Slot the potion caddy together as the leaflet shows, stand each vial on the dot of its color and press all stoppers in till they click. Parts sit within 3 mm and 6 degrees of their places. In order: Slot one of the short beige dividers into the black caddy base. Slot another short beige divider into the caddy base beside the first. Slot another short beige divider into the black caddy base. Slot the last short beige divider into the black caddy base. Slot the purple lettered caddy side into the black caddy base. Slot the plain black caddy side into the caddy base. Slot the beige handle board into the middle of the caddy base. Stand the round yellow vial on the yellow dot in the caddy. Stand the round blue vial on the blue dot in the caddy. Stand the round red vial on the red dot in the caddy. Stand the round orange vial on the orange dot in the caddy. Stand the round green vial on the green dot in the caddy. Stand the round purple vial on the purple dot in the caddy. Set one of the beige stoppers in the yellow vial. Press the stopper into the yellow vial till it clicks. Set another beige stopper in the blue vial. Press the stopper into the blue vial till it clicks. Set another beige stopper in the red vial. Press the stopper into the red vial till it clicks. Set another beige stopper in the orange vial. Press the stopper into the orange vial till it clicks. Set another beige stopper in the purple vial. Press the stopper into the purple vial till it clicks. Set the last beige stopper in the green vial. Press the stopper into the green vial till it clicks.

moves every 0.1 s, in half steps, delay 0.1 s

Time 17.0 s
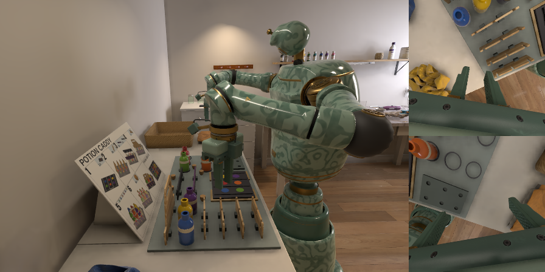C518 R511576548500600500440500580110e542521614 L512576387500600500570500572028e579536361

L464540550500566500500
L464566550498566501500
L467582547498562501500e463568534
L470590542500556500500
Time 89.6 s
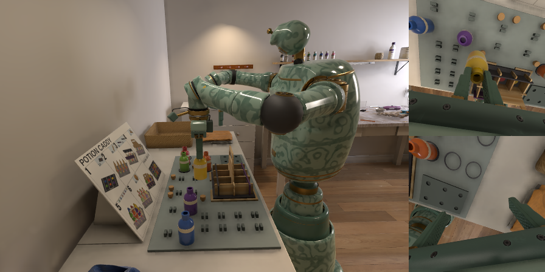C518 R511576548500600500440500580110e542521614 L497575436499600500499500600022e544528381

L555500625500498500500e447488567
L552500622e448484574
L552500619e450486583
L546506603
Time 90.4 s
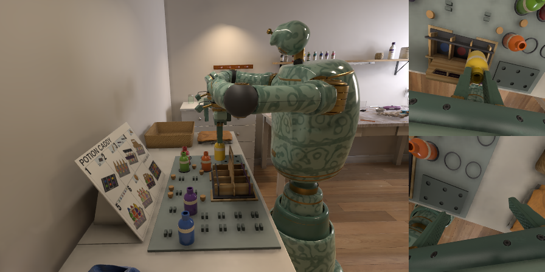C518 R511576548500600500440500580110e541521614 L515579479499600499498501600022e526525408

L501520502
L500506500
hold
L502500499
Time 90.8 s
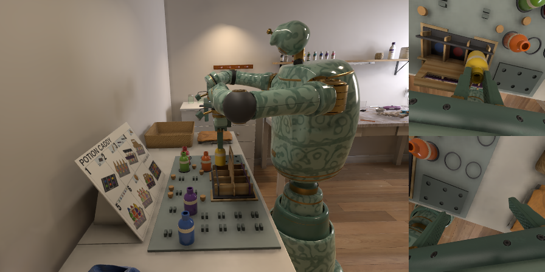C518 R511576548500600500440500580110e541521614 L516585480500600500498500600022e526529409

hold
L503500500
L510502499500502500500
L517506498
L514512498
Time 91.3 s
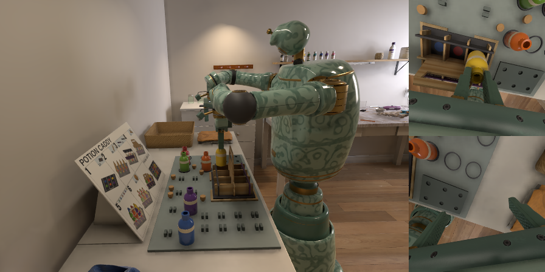C518 R510576548500600500440500580110e542521614 L517585480500600500499500600022e526529409

L510520499e502524499
L504530499
L502538499
L502540499
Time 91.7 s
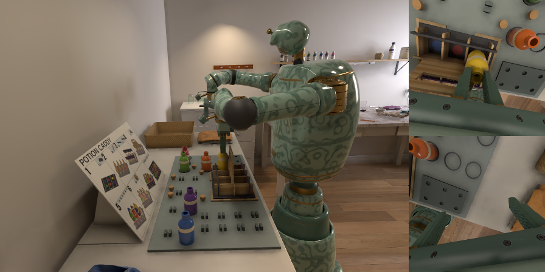C518 R511576548500600500440500580110e542521614 L519591480500600500499500600022e526534408

L503538500
L503530500
L500522500
L500514500
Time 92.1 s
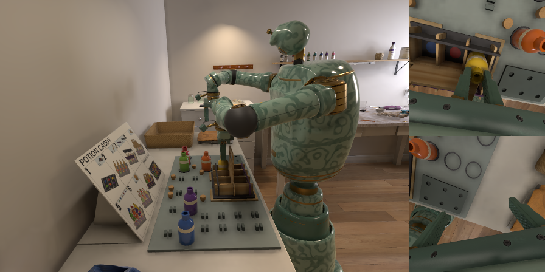C518 R511576548500600500440500580110e542521614 L519598480500600500499500600022e527539408

L500508500
hold
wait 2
L500500500
hold
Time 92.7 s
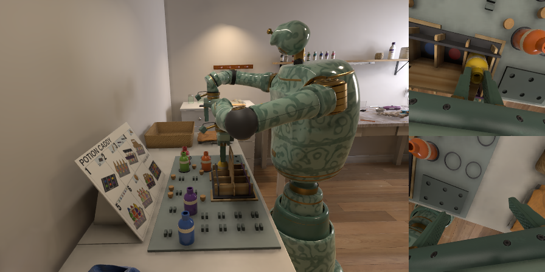C518 R511576548500600500440500580110e542521614 L519599480500600500499500600022e527541408

hold
hold
L500498500
hold
hold
hold
L503500500500500500520
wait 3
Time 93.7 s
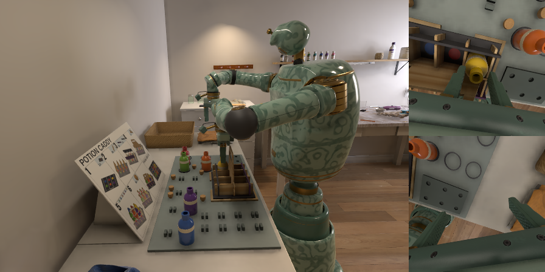C518 R511576548500600500440500580110e542521614 L519600480500600500499500600042e527541408

L500496500
L500488500
L502480499
L499466493
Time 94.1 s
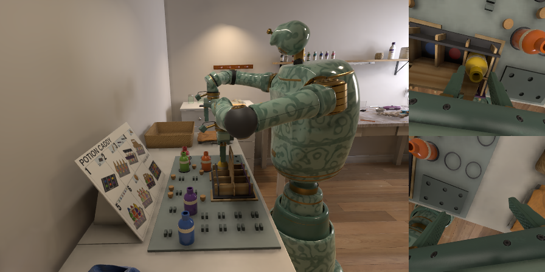C518 R511576548500600500440500580110e542521614 L519598480500600500499500600042e527540408

L496460483
L486474459
L477490433
L469498408
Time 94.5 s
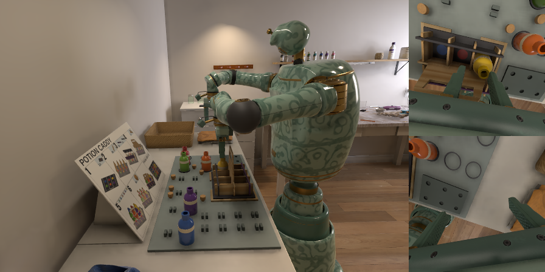C518 R511576548500600500440500580110e542521614 L516592474500600500499500600042e528535404

L464500394e552510416
L462500388500500500500e557512422
L460500386
L460500386
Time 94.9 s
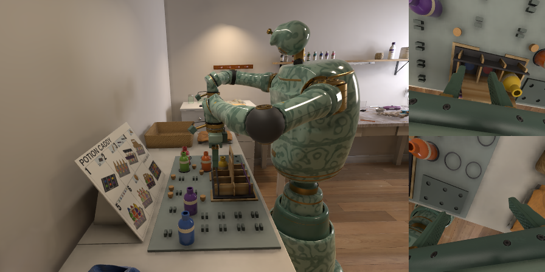C518 R511576548500600500440500580110e542521614 L509592452500600500499500600042e538536388

L460502386
L460500386
L460500386
L460498386
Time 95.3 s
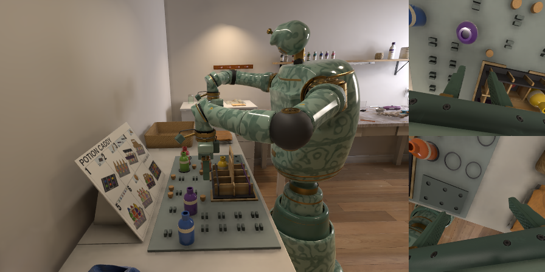C518 R511576548500600500440500580110e542521614 L500592428500600500499500600042e550537376

L460500386
L459500388
L460500389
L466500405
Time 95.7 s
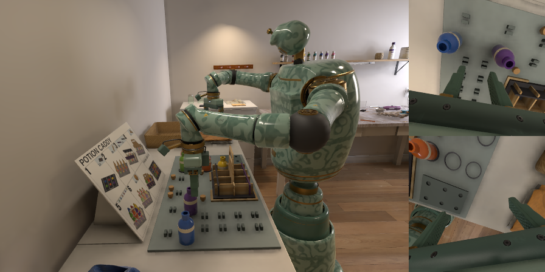C518 R511576548500600500440500580110e542521614 L492592403500600501499499600042e556536371

L473504423
L482510452
L490514477
L496508493
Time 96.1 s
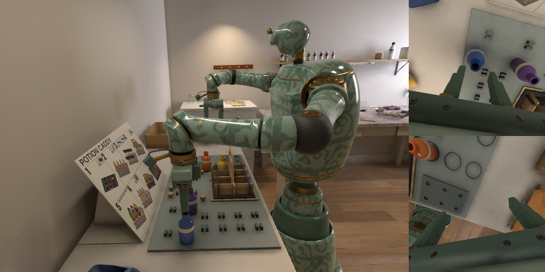C518 R511576548500600500440500580110e542521614 L487594389500600500499500600042e557537371

hold
hold
hold
L500502500
L500514500
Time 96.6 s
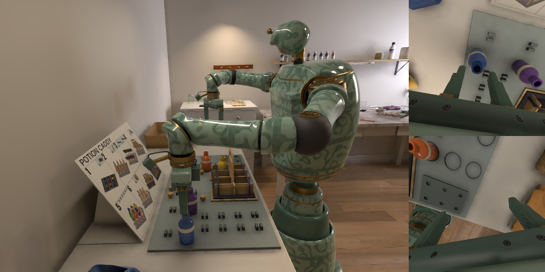C518 R511576548500600500440500580110e542521614 L487594389500600500499500600042e557538371

L501526502
L501530502
L500530500
L501524502
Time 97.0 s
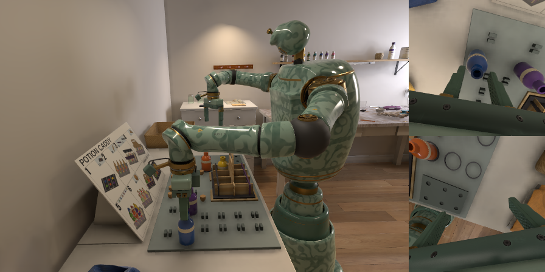C518 R511576548500600500440500580110e542521614 L486600389500600500499500600042e557539372

L501514502
L501506502
hold
hold
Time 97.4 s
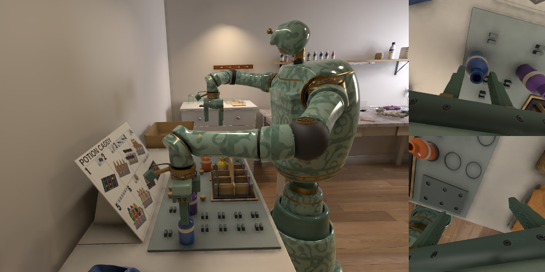C518 R511576548500600500440500580110e542521614 L487603389500600500499500600042e557541372

L500498500500498500460
L500498500500498500460
L500498500500500500460
hold
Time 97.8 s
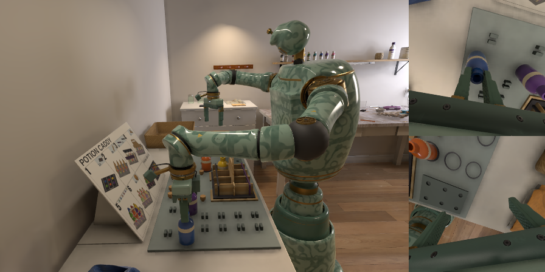C518 R511576548500600500440500580110e542521614 L486603389500600500498500600021e557541372

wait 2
L502490499
L501476502
L504450507
L507424515
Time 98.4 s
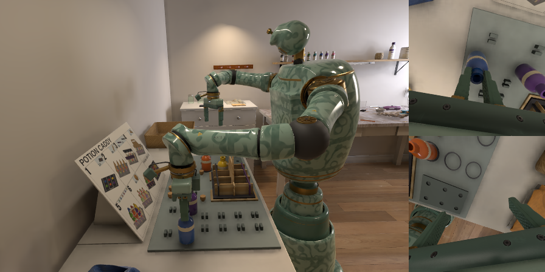C518 R510576548500600500440500580110e542521614 L486601389500600500499500600021e557540372

L520414538
L534416563502500499500
L544444588
L551472602502500499500
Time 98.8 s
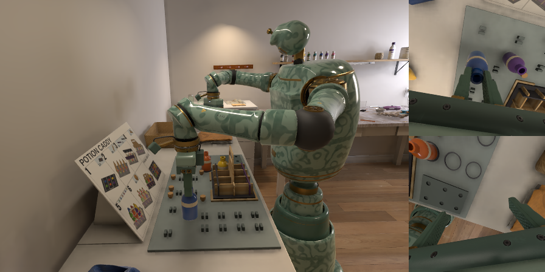C518 R511576548500600500440500580110e542521614 L490584397499600500498500600021e558534370

L556490611
L557496612
L558498614
L557500612
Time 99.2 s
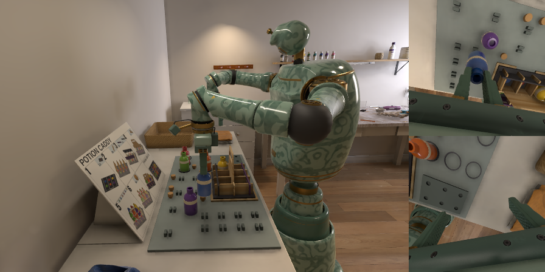C518 R511576548500600500440500580110e541521614 L501581419499600500498500600021e556531371

L556498611
L553498605
L544498588
L535500568
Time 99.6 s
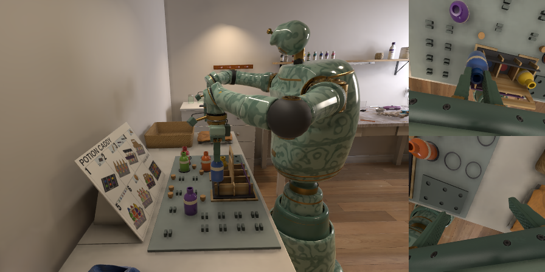C518 R511576548500600500440500580110e541521614 L512581441499600500498500600021e547530378

L520506538
L509514516
L504516505
L501514502
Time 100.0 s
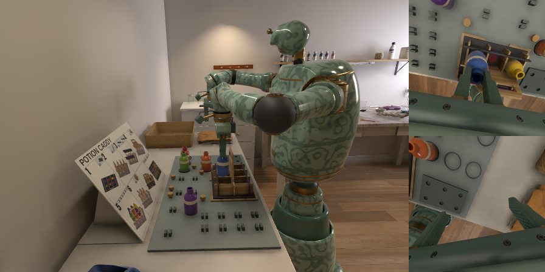C518 R511576548500600500440500580110e541521614 L517582451500600500498500600021e542530383

hold
hold
hold
L508502501498502501500
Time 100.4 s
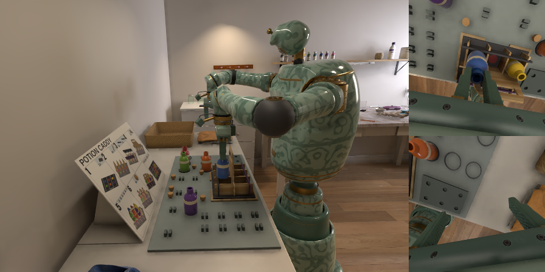C518 R511576548500600500440500580110e542521614 L517584451500600501498499600021e542531383

L514508501
L513516500
L507522499
L504532499
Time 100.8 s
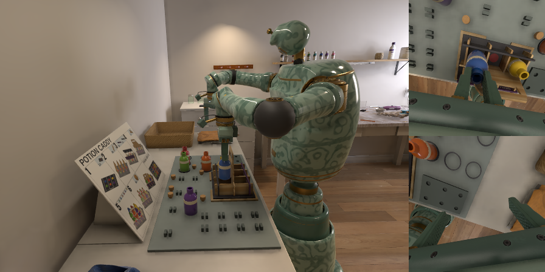C518 R511576548500600500440500580110e542521614 L518586451499600500499500600021e542532383

L503540500
L503542500
L500538500
L500530500
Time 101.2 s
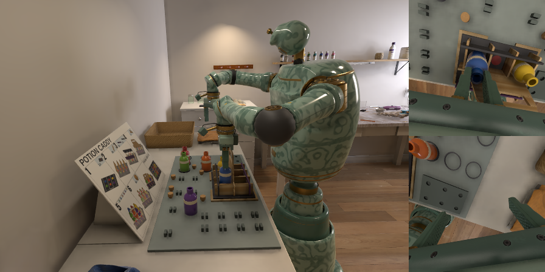C518 R511576548500600500440500580110e542521614 L519594451499600500499500600021e543537383

L502522499
L502512499
L502506499
L501502502
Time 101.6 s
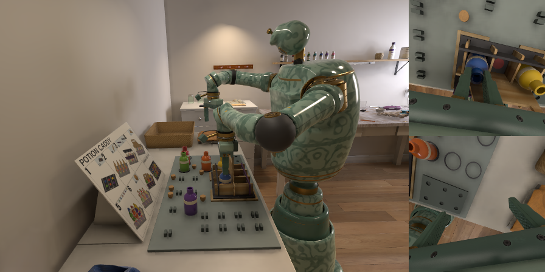C518 R511576548500600500440500580110e542521614 L519600451499600500499500600021e543540383

hold
hold
hold
L500498500
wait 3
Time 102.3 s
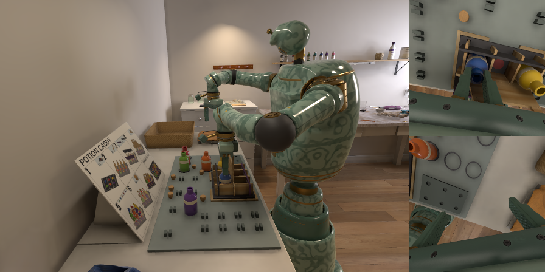C518 R511576548500600500440500580110e542521614 L519600451499600500499500600021e543540383

L503500500500500500521
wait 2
L500498500
hold
R497500497500502500500 L500492500
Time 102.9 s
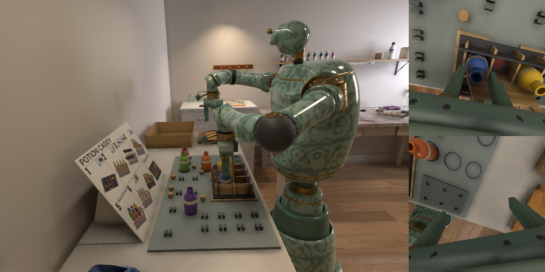C518 R511576548500600500440500580110e542521614 L519600451499600500499500600042e543540383

R491500492500504500460 L502482499
R472498479500514500460 L502456493500502500500
R449498465500526500460 L500426484500504500500
R426504448500536500468 L498420454500510500500
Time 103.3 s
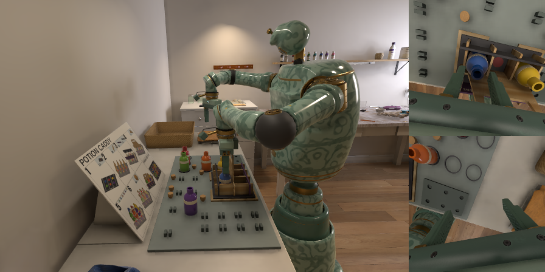C518 R508576546500600500444500583074e539520611 L519595451499600500500500600042e543537382

R411516437500542500500 L499434422500520500500
R407536432500544500500 L500462392500528500500
R410554435500544503500 L498484375499532498500
R419564443500540503500 L498498369499532498500
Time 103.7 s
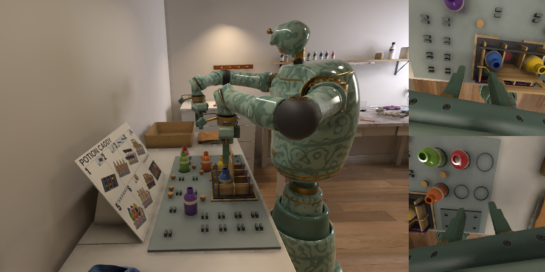C518 R490580534502600500470501595042e527520595 L519582436499600500513500599042e554530372

R426564448500536503500 L497500365499534498500
R446548462500526503500 L499500364499534498500
R469528479500514503500 L500500365500534500500
R488512492 L501500375498532501500
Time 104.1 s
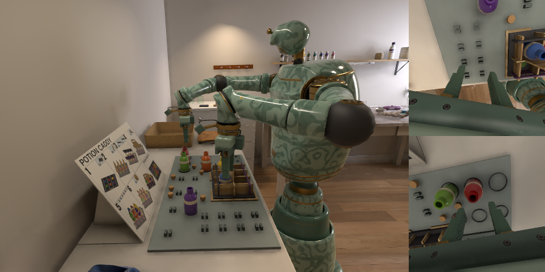C518 R475592523502600500495500600042e520527579 L518582408500600501537499593042e574530362

L500500389498528501500
L499500419497520500500
L499500453497510500500
L500500482497504500500
